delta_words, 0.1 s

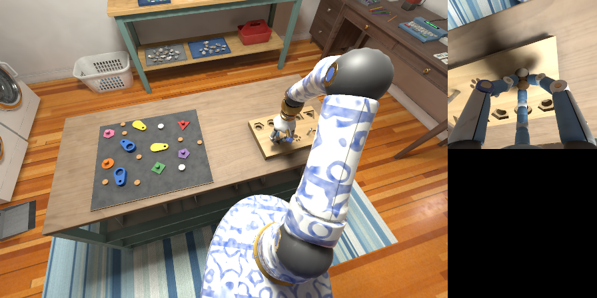R 246 699 501, 0 100 1, -87 0 49, 19, tips 0 -16 147, 15 9 147, -16 9 147. Base. Camera 774, 0 85 53, 100 0 0

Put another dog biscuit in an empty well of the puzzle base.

R right 1 down 4 tipaway 0 close 15t500507497i490494495m508495496
